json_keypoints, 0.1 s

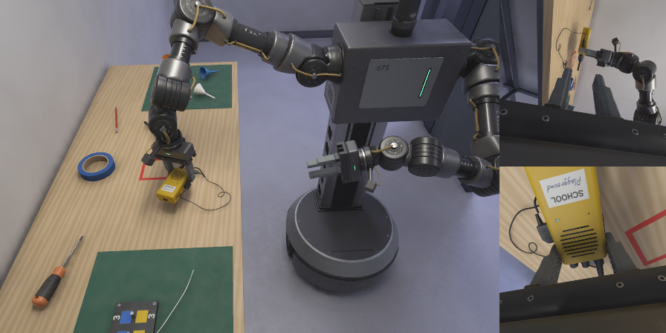R 308 -663 67, -1 8 -100, -40 -91 -7, 58. L 382 -293 143, -1 -97 -24, -2 -24 97, 30. Camera 1057 -477 820, -72 2 -70, 4 100 -2
{"right": {"points": [308.6, -673.0, 186.6, 323.4, -627.6, 69.9, 292.3, -698.6, 64.2]}, "left": {"points": [384.0, -176.7, 171.1, 381.7, -299.3, 167.1, 382.8, -287.3, 118.1]}}

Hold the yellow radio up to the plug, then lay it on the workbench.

{"right": {"points": [295.1, -720.0, 178.7, 310.9, -686.2, 59.7, 278.7, -745.6, 57.8]}}
